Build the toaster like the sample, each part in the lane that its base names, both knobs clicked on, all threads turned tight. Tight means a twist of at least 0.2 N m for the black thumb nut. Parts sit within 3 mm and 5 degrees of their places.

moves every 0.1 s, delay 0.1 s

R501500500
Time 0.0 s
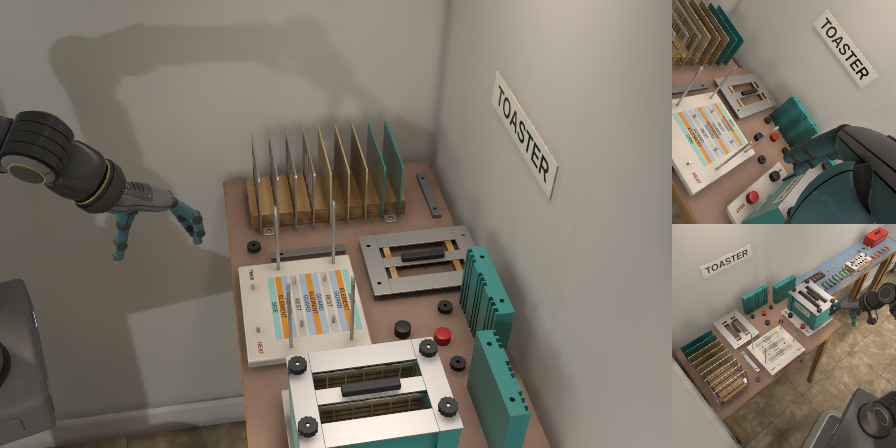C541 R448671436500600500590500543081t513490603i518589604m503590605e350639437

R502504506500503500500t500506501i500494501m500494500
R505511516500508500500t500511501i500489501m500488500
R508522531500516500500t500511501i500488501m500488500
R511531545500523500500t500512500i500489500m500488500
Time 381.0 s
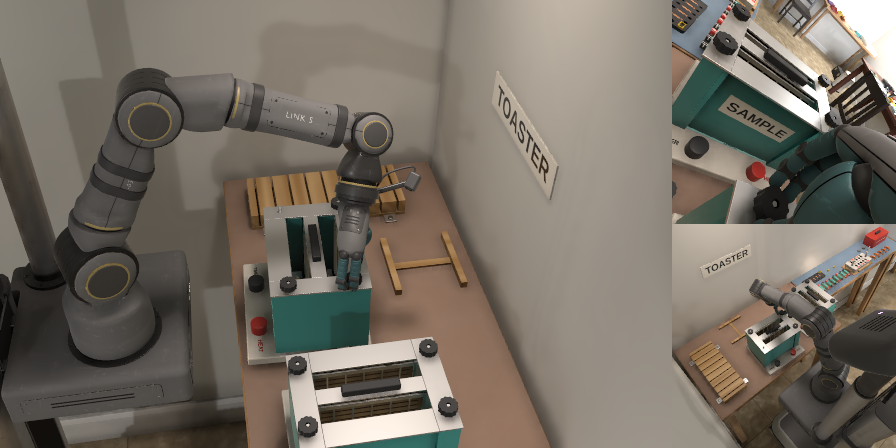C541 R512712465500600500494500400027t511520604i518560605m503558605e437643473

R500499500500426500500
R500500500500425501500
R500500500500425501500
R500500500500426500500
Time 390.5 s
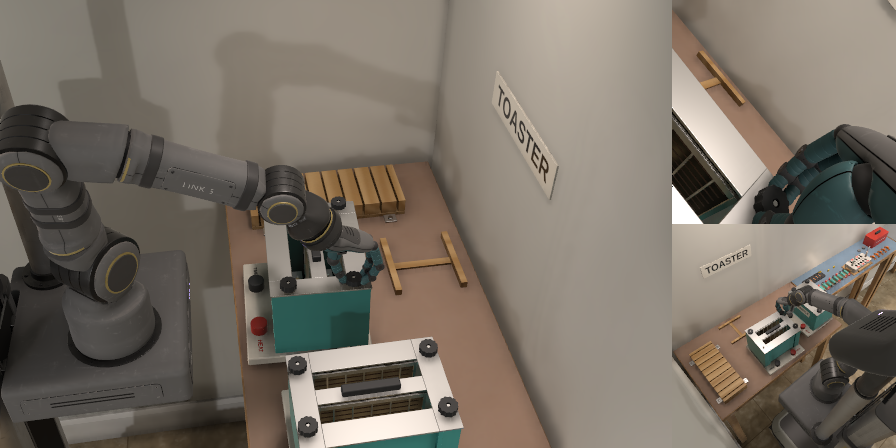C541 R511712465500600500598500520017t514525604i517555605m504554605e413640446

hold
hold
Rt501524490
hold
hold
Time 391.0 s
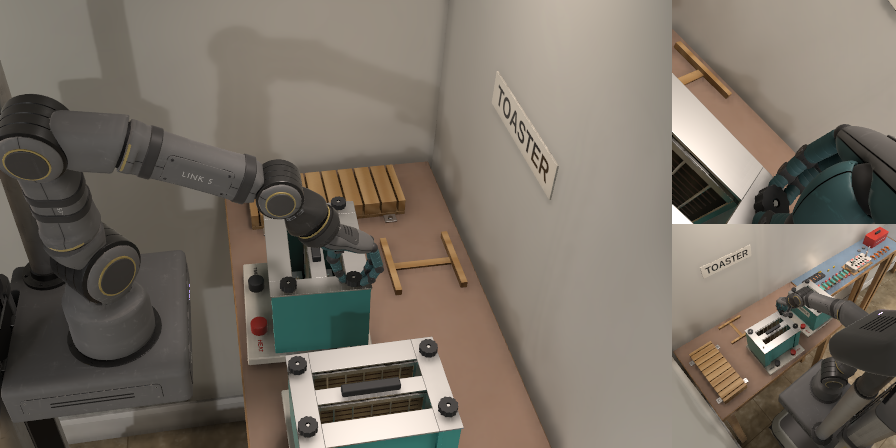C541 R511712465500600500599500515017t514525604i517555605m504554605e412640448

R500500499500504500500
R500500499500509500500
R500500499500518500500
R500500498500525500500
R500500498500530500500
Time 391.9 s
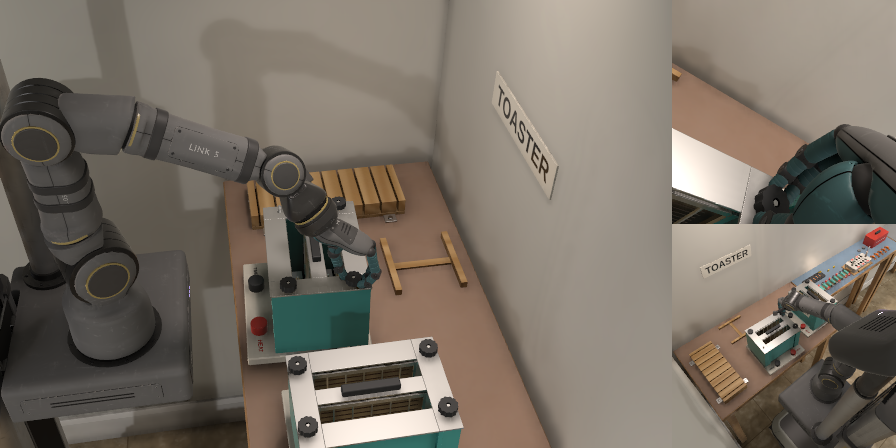C541 R511712465500600500596500472017t514525604i517555605m504554605e413638456

hold
hold
R499500498500504500500
R499500498500509500500t500524490
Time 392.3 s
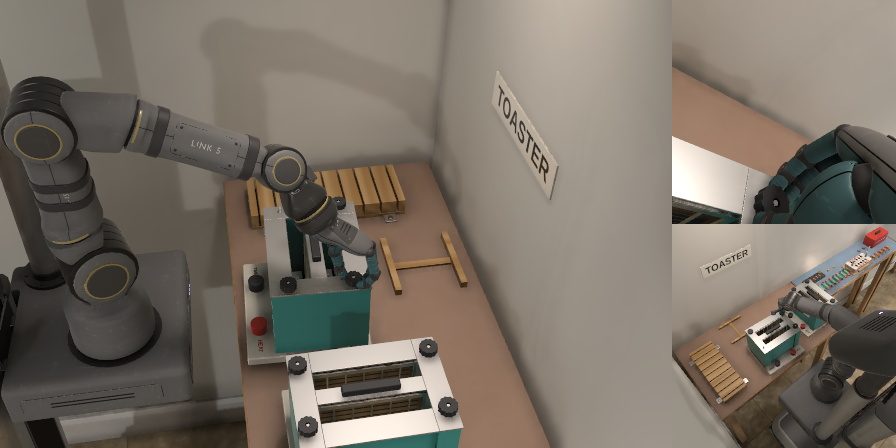C541 R511712465500600500595500469017t514525604i517555605m504554605e413638456

R499500498500518501500
R499499499500525501500
R499499499500531501500
R498499499499531500500
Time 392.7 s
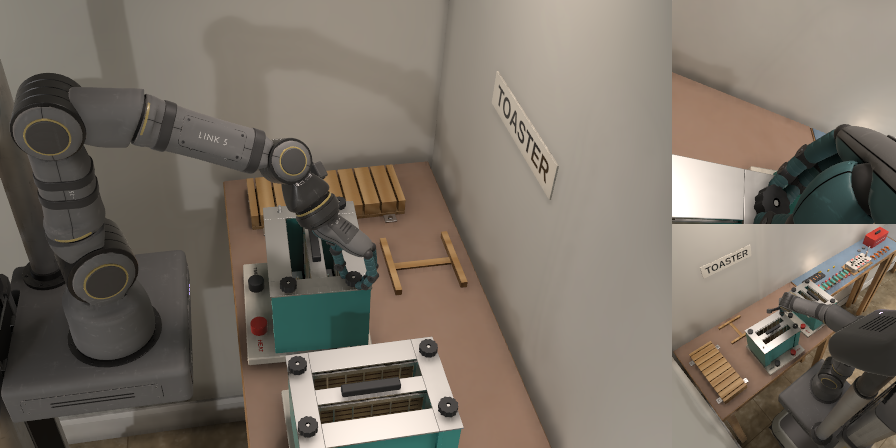C541 R511712465500600500585500447017t513525604i517555605m504554605e416638459

R498500498499523500500
hold
hold
hold
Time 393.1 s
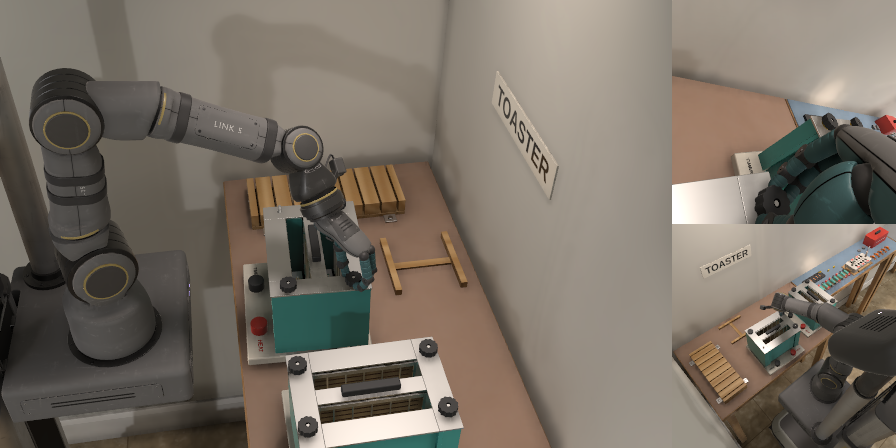C541 R511712465500600500573499432017t512525604i517555605m504554605e419638461

hold
Rt501512496i500491497m500495498
Rt501500500i500499500m500499500
Rt500499500i500501500m500501500
Rt500499500i499502500m500502500
Rt499499500i499502500m500502500
Rt499498500i499502500m500503500
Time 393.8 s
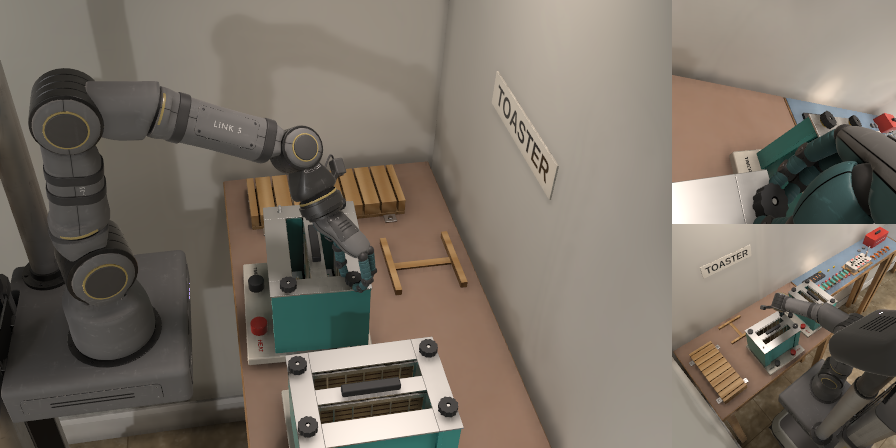C541 R511712464500600499573500431023t512522604i517559605m504556605e419638461

Rt500493500i500505500m500505500
Rt501494500i500505500m500505500
Ri501503500
Ri501500500
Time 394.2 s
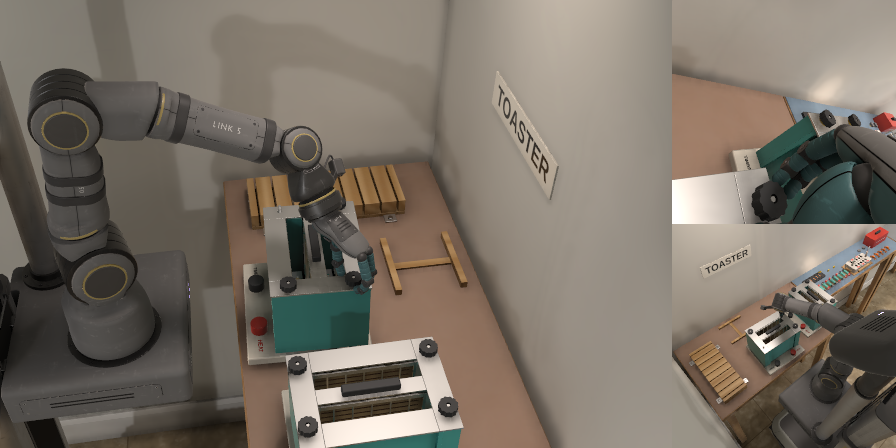C541 R511712464500600499573500431034t513517604i517563606m504562605e419638461

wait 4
R502500500501502500500t500505501i500494500m500494500
R503500501501503500500t500511501i500489500m500489500
R503500501501504500500t500506499i500495499m500498499
R502499501500503500500t501515496i499491497m500496498
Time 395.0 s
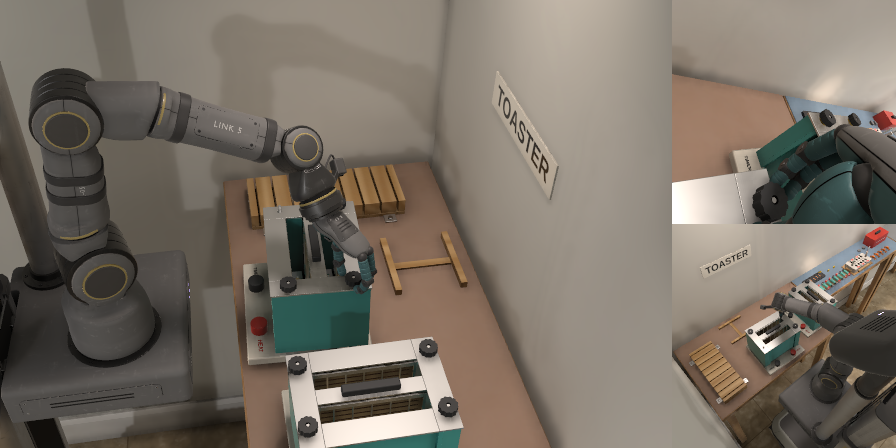C541 R511712465500600500571500430022t513522605i518557606m504555606e420638461

R501499500500503500500t502521492i499486495m500495497
R501499500500505500500t503523491i499484494
R501499499500510500500t503523491i499482494m500492498
R501499499500515500500t504523491
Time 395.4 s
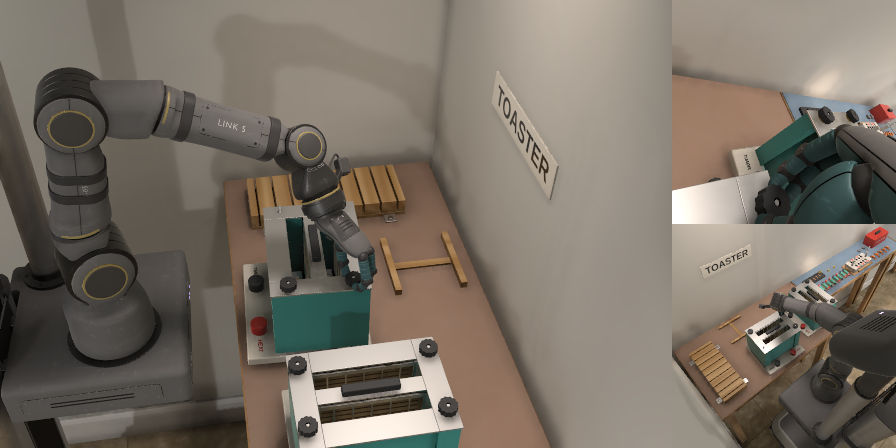C541 R511712465500600500568500426018t512525604i518556605m503555604e421638462

R500499499500521500500m500492497
R500499499500524500500
R500499499500527500500
R500499500500526501500
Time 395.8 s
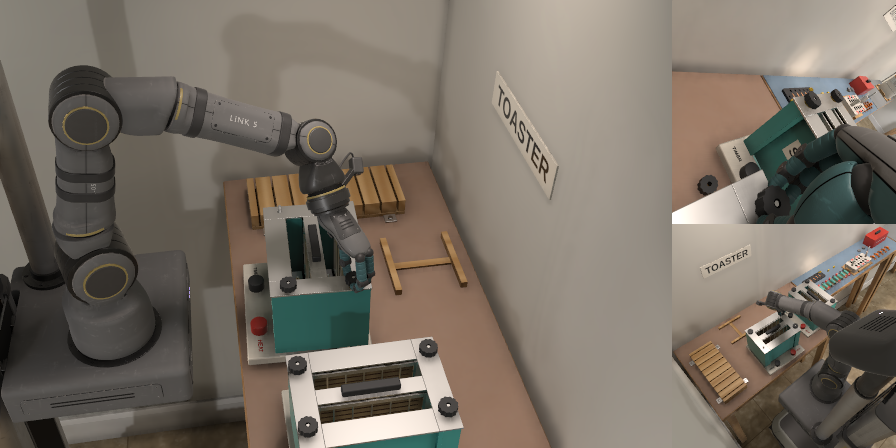C541 R511712465500600500548500413018t510525604i518555605m503554604e426639466

R500499500500519501500
Rt508524490
hold
hold
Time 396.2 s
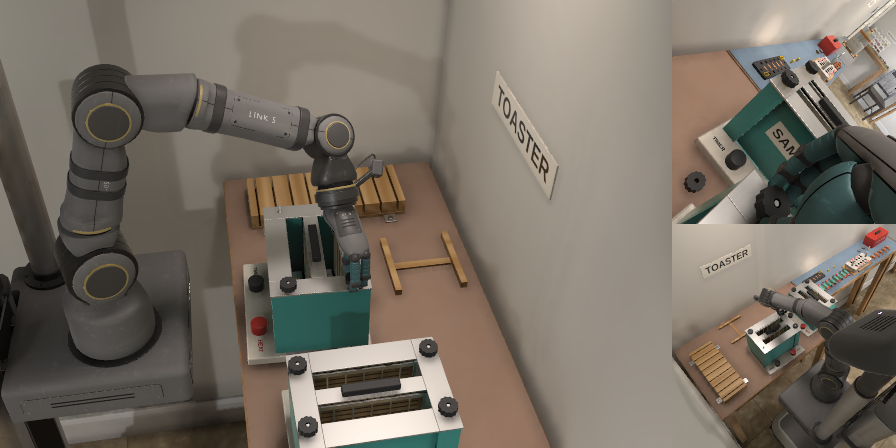C541 R512712465500600500530500405017t508525604i518555605m503554604e430640468

R500499500500499500500t507518494i499487496m501494498
R500499499500497500500t503506499i500496499m500498500
R500499499500493500500t500499500i500501500m500501500
R500499499500488500500t500499500i500501500m500501500
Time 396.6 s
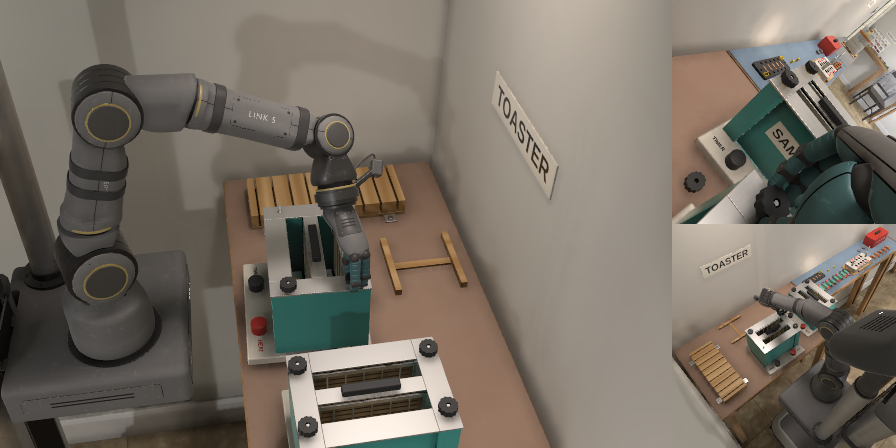C541 R511712465500600500533500406019t508524604i518556605m503555605e429640467

R500499499500479500500t500499500i499502500m500502500
R500499499500471500500t500498500i500502500m500502500
R500499499501465500500t501494500i500506500m500506500
R500500499501464500500t502493500i500505500m500505500
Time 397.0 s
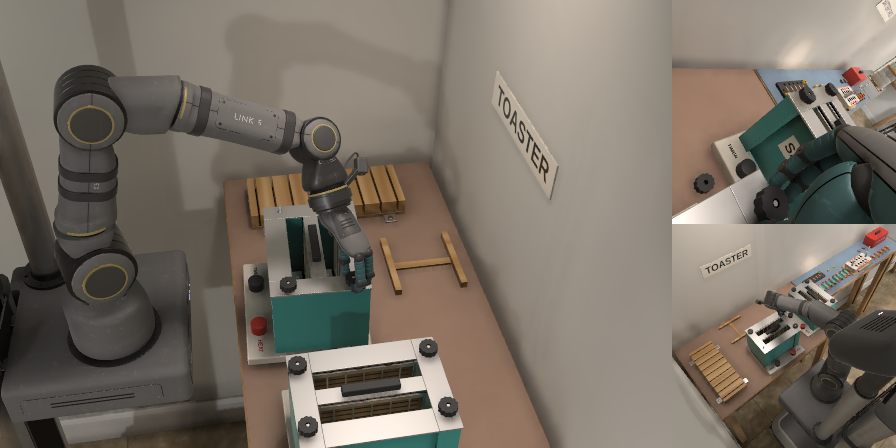C541 R511712465499600500559500419025t508521604i518559605m503558605e423639464

R500500499500474499500t503495500i500503500
R501500500500486499500t503498500
hold
Rm501500500
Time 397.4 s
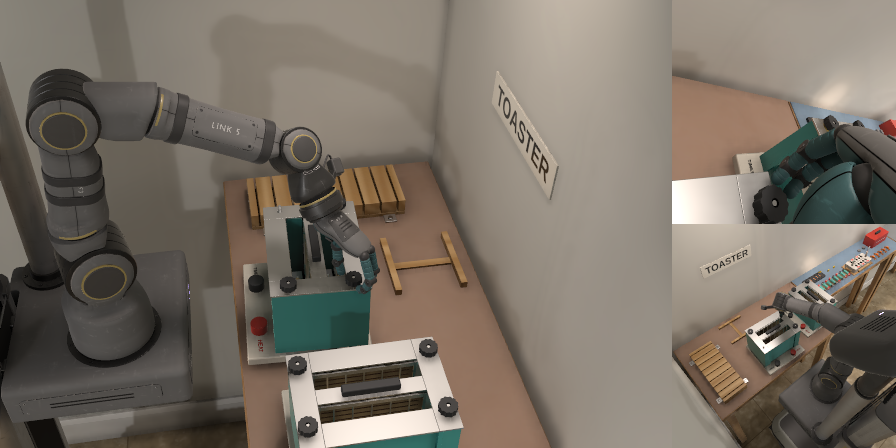C541 R511712465500600500576500435033t512516604i518562605m503562605e418638461

hold
R500500499
R500500499500501500500t501505500i500494500m500495500
R500501499500502501500t501511500i500489500m500490500
R500501499500503501500t501506500i500496500m500499500
R501500499500504501500t500499500i500499500m500499500
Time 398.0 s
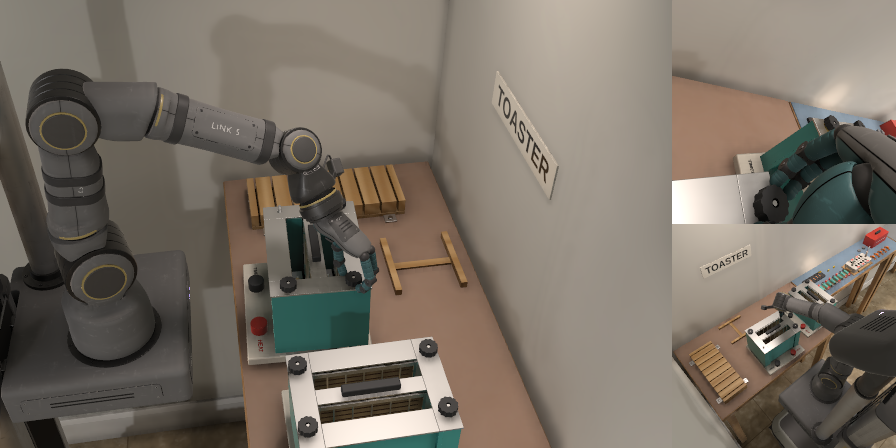C541 R511712465500600500575500434022t513522604i518556606m504556605e419638461

R501500500500504500500t500502500i499495499m500499500
R501500500500504500500t501513497i499489497m500494499
R500500500500507500500t501515496i499488497m500494498
R500500500500512500500t501511497i500491497m500496499
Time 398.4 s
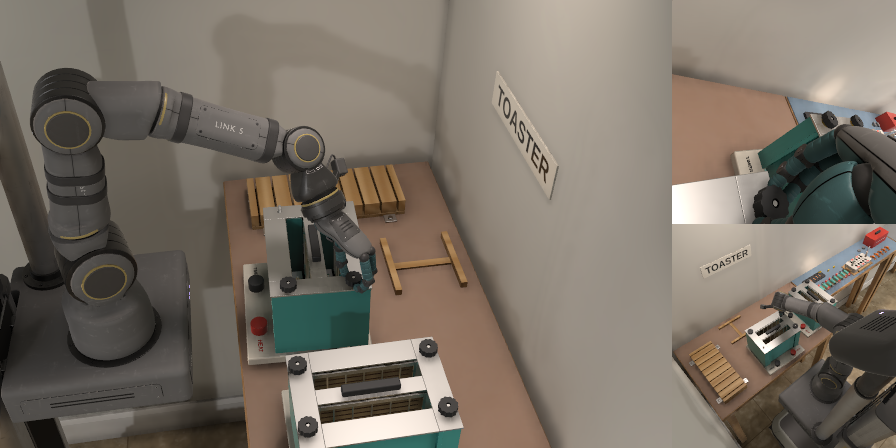C541 R511712465499600500572501430020t513523604i518555605m504555605e420638462

R500500499500519500500t501513497i500489497
R500500499500524500500t502515495i499487496m500495498
R500500500500523500500t503517495
hold
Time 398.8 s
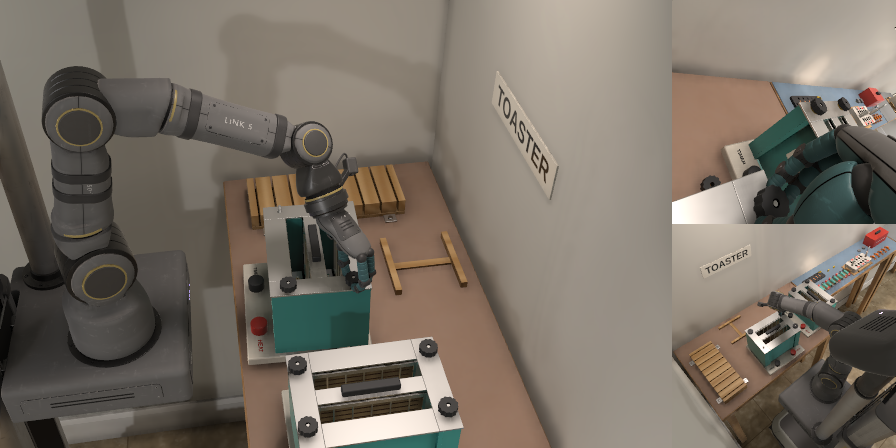C541 R511712465500600501555501417018t511524604i519554605m503554605e424639464

Rt505519494i499486495m500494498
Rt507521492i498484494m500493497
Rt508524491i498482493m501492497
Rt508523491
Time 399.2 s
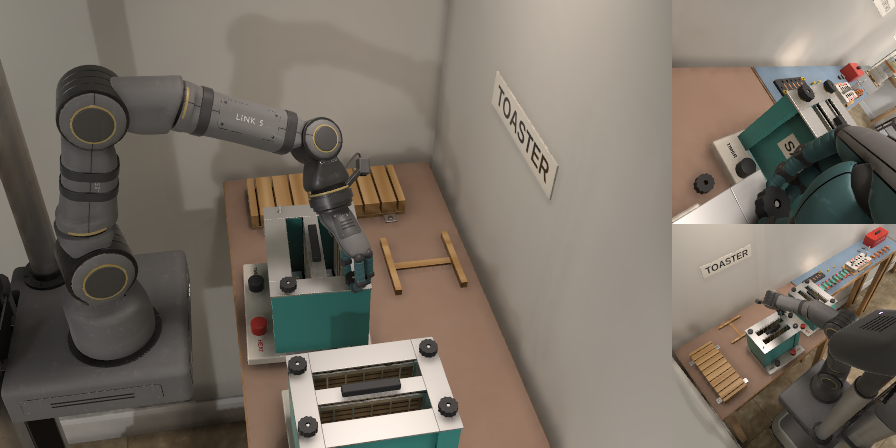C541 R512712465500600501548501412017t509525604i518554605m503554605e426639465

Rt506518494i499486495m501494498
R499499499500499500500t502506499i500495499m500498500
R499499499500497500500t500499500i500501500m499500500
R499499499500493500500t500499500i500501500m499501500
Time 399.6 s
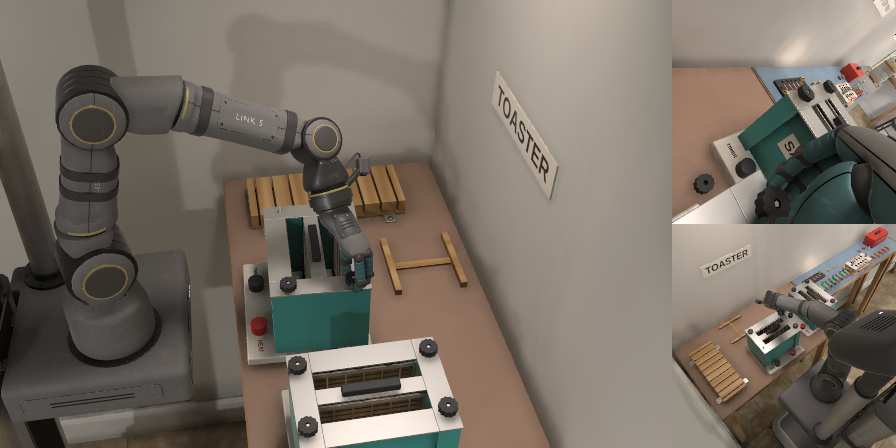C541 R512712465500600500549500413019t509523604i519555606m503555605e425639465

R499500499500488500500t500498500i500502500m499502500
R500500498500478500500t500498500i500502500m500503500
R500500498500470500500t500495500i499506500m500505500
R500500498500475500500t502495500i499506500
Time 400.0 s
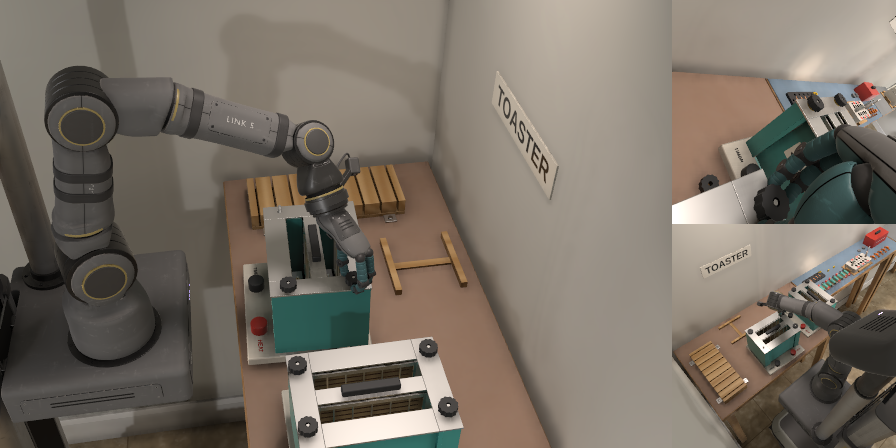C541 R511712465500600500566500425025t509521604i519559606m503558605e421638462

R500499499500485500500i499504500m500504500
Rt503498500
R501500500m501501500
hold
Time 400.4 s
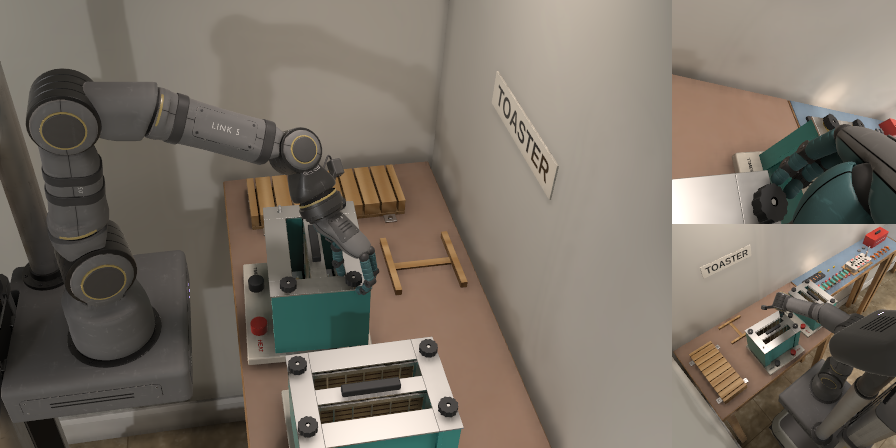C541 R511712464500600500575500434033t512517604i518563606m503562605e418638461

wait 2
R501500500500502500500t500502501i500496500m500497500
R502500501500503500500t500508501i500494500m500492500
R502500501500504500500t500510500i500494500
R501500501500504500500t500506500i500494500
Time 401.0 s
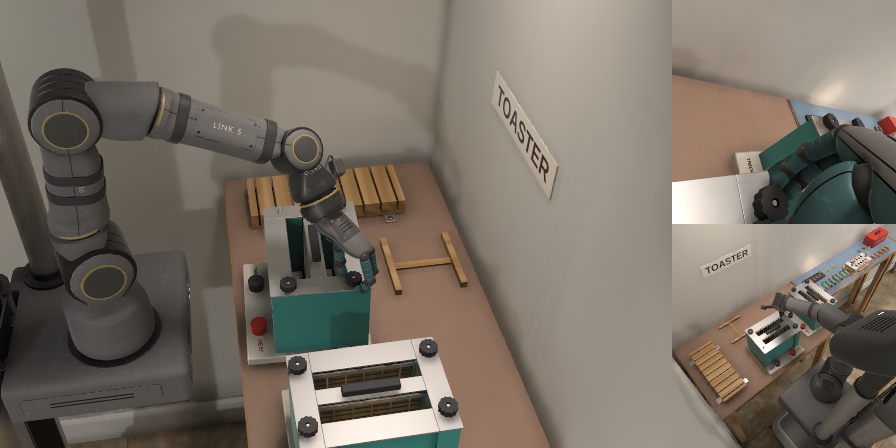C541 R511712465500600500574500432023t512522605i518558606m504556605e419638461

R500499500500504500500t500501500i500498500m500499500
R501499499500505500500t501511497i500493498m500496498
R501500500500509500500t502521493i499487495m500493497
R501500500500515500500t503527489i499483493m500491496
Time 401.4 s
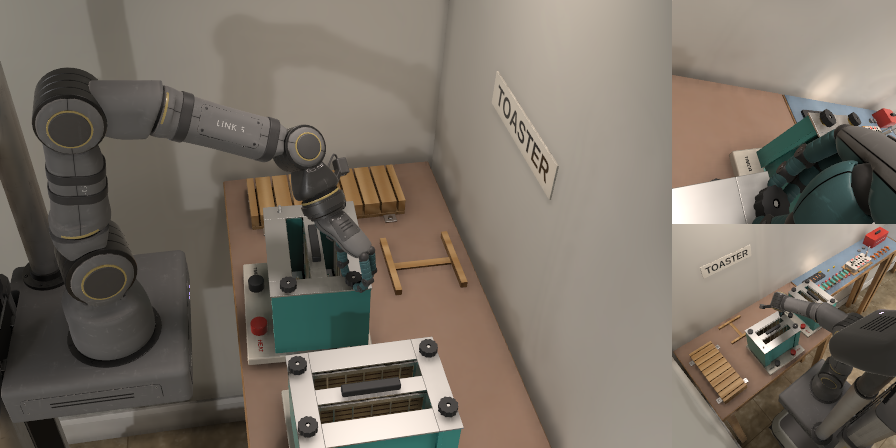C541 R511712465500600500569500428019t512524605i518555605m504555605e420638462

R500500499500522500500i499484494
R500499499500525500500t503519493i499487496m500492497
R500499499500519500500t504518494i499488497
Rt506521492i499486495
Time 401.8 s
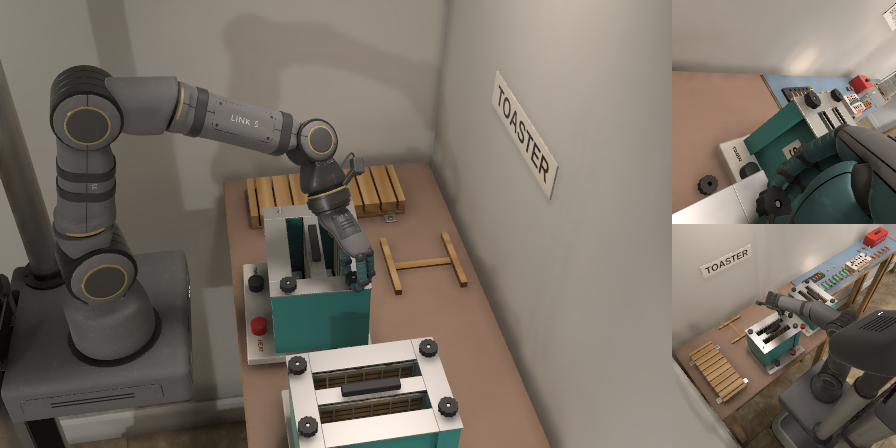C541 R512712465500600500549500413018t509525604i518554605m503555605e425639465

Rt507524491i499485495m501491497
Rt508526489i499484493m501490496
Ri498484494
hold
R499499499500503500500t509526489
